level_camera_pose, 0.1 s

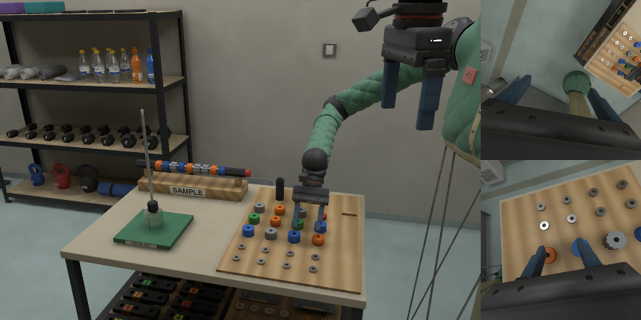R 192 653 1074, -18 80 -58, -96 -1 29, 59. L 245 160 589, 0 100 0, -7 0 100, 110. Base. Camera 1503, -1 37 93, 100 2 0
R548663519482580442404499529059 L561540397500600500493500600110 B500500500

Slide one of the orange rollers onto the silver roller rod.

R555664517474574438408500539059
